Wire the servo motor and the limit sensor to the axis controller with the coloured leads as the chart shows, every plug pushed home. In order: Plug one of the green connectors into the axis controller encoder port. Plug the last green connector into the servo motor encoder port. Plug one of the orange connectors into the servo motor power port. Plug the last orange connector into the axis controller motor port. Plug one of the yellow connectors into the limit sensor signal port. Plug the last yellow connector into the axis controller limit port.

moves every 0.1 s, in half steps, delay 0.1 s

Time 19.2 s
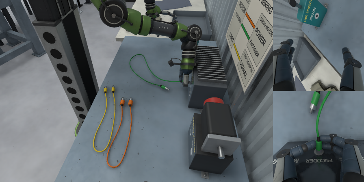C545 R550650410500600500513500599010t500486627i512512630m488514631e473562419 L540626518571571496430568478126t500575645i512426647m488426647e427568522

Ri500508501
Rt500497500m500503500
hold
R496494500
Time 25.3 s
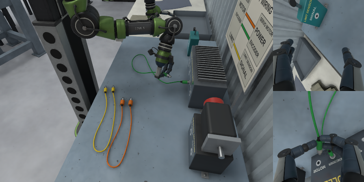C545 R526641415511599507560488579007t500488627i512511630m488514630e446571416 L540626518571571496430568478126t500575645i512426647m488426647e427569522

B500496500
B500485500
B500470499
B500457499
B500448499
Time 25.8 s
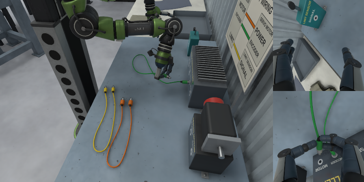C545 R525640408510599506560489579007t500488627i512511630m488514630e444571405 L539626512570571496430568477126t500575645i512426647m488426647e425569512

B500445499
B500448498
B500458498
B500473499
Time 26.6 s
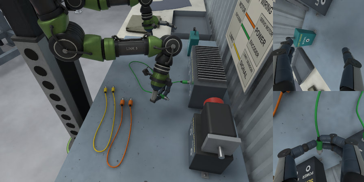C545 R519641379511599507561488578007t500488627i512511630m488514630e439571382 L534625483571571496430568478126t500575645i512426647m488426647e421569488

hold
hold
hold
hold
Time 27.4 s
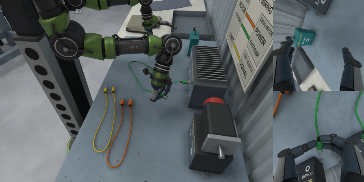C545 R519641380511599507561488578007t500488627i512511630m488514630e439571382 L534626483571571496430568478126t500575645i512426647m488426647e420569488

hold
hold
R491498475500498496500
R485498450499496490500
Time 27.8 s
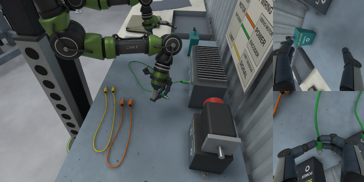C545 R519641380511599507561488578007t500488627i512511630m488514630e439571382 L534626483571571496430568478126t500575645i512426647m488426647e420569488

R477498427493492475500
R473498414486486460500
R468500397474478449500
R467500378465472448500
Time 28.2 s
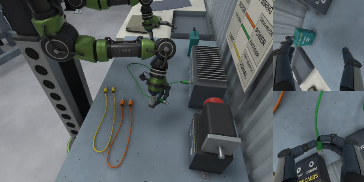C545 R517641371520598505557484581007t500488627i512511630m488514630e430572380 L534626483570571496430568478126t500575645i512426647m488426647e420569488

R472502363459464468500
R482504352459462495500
R499512355471462527500
R512520364485464551500
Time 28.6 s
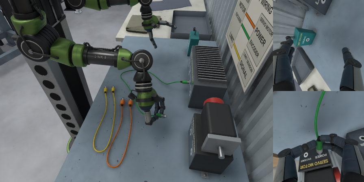C545 R513641347538592492536493593007t500488627i512511630m488514630e416572382 L533625483571571496430568478126t500575645i512426647m488426647e421569488

R526524384501468560500
R534526402511474559500
R546526423512480548500
R551524442510486535500
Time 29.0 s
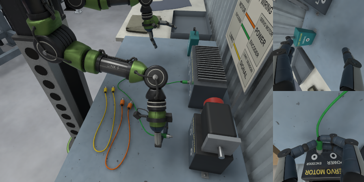C545 R517646329511599496521502598007t500488627i512511630m488514630e438571375 L534626483570571496430568478126t500575645i512426647m488426647e421569488

R549520461507492520500
R543514476
R530508487
R517504494
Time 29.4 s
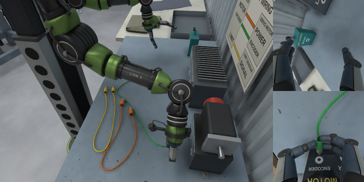C545 R523649323499600500516500599007t500488627i512511630m488514630e450568370 L534626483570571496430568478126t500575645i512426647m488426647e420569488

hold
hold
hold
R499498502
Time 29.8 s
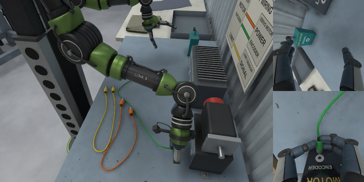C545 R526650322499600500516500599007t500488627i512511630m488514630e453566369 L534626483571571496430568478126t500575645i512426647m488426647e420569488

hold
hold
hold
hold
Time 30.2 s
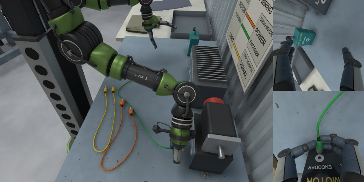C545 R526650322499600500516500599007t500488627i512511630m488514630e453566369 L534626483571571496430568478126t500575645i512426647m488426647e420569488

hold
hold
hold
hold
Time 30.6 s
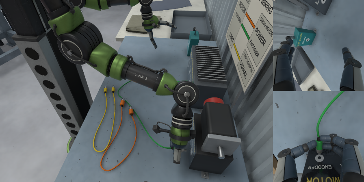C545 R526650322499600500516500599007t500488627i512511630m488514630e453566369 L534626483571571496430568478126t500575645i512426647m488426647e420569488

hold
hold
hold
hold
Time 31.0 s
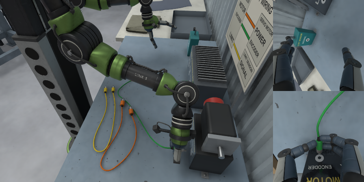C545 R526650322499600500516500599007t500488627i512511630m488514630e453566369 L534626483571571496430568478126t500575645i512426647m488426647e420569488

hold
hold
R501498498
R505498498500498500500
R509500496
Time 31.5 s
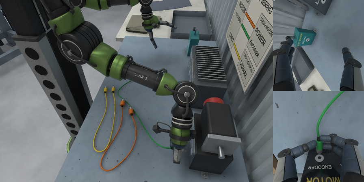C545 R526650322499600500516500599007t500488627i512511630m488514630e453566369 L534626483571571496430568478126t500575645i512426647m488426647e420569488

R509500496
R509500496500498500500
R511498497
R511498497
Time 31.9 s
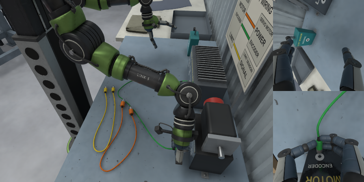C545 R528650322499600500515500599007t500488627i512511630m488514630e455566368 L534626483571571496430568478126t500575645i512426647m488426647e420569488

R513498498
R512498500
R512498500
R513498498
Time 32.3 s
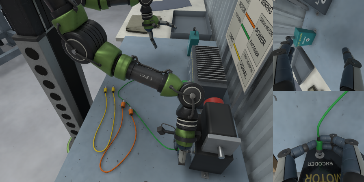C545 R530650321498600500514500599007t500489627i512511630m488514630e457565367 L534626483571571496430568478126t500575645i512426647m488426647e420569488

R513498498
R515498497
R517496498
R518496496
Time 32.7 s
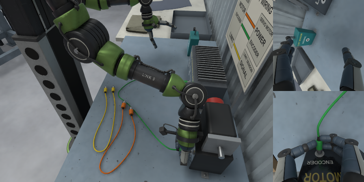C545 R531650321498600500514500599007t500489627i512511630m488514630e459564367 L534625483571571496430568478126t500575645i512426647m488426647e420569488

R521496496
R524496495
R525496496
R523496497
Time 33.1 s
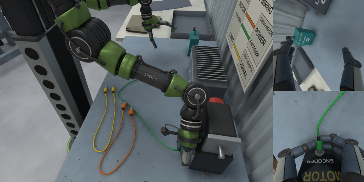C545 R533650321498600500515500599007t500489627i512512630m488514630e462562366 L533625483571571496430568478126t500575645i512426647m488426647e420569488

R525496496
R500500500500500500500
R500498500
hold
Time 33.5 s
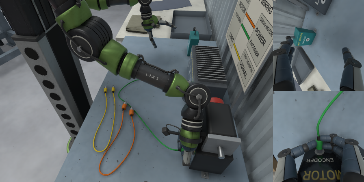C545 R533650321498600500515500599007t500489627i512512630m488514630e462562366 L533625483571571496430568478126t500575645i512426647m488426647e420569488

hold
hold
hold
R499496502
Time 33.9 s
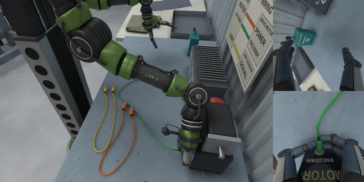C545 R533650321498600500515500599007t500489627i512512630m488514630e461563366 L534626483571571496430568478126t500575645i512426647m488426647e421569488

R496496503
hold
R496498503
hold
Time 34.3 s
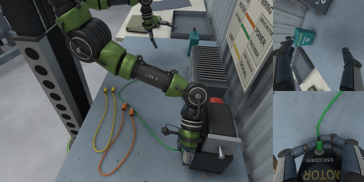C545 R533650321498600501515500599007t500489627i512512630m488514630e460563366 L534626483570571496430568478126t500575645i512426647m488426647e420569488

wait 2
Ri500489494
Rt500507495i500494496m500492495
Rt500496500i500504499m500501498
R495498502t500489502i500510500m500507500
Rt500488503i500511501m500508500
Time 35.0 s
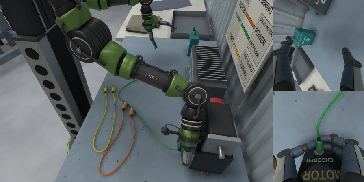C545 R532650321498600501515500599009t500487627i512512630m488515630e460563366 L534626483571571496430568478126t500575645i512426647m488426647e420568488

Rt500490503m500508501
Rt500496501m500503500
Ri500501500m500501500
R497496501t500501500
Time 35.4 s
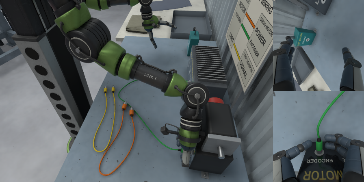C545 R532650321498600501515500599030t500476630i512523631m488523630e460563367 L534626483571571496430568478126t500575645i512426647m488426647e420569488

R485478506
R471458516499498497500
R445448536495494493500
R425448559492486486500
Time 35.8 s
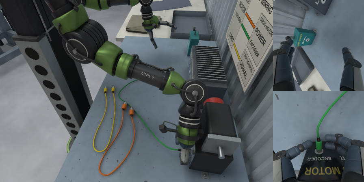C545 R530647322499600500514500599029t500476630i512523630m488523630e457565368 L534626483570571496430568478126t500575645i512426647m488426647e420569488

R416458579484474475500
R419466590478462465500
R429474593473452458500
R438476594469444453500
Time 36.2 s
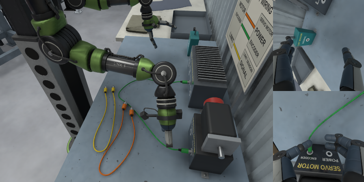C545 R517640335516598491498510600029t500476630i512523630m488523630e426572380 L534625483571571496430568478126t500575645i512426647m488426647e420569488

R444476595469440453500
R449476600468436455500
R448476609470432460500
R449480616470428467500
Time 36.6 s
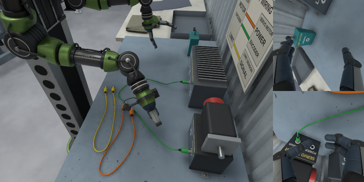C545 R511636348539591484474528593029t500476630i512523630m488523630e404570383 L534626483571571496430568478126t500575645i512426647m488426647e421569488

R448484625473422478500
R451490628477420492500
R455498629481420510500
R461506623485422523500
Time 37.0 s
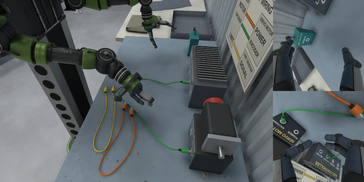C545 R502634369553584492441544567029t500476630i512523630m488523630e383562375 L534625483571571496430568478126t500575645i512426647m488426647e421569488

R465514616487426536500
R469518609488430546500
R474520603488434550500
R477520597487438555500
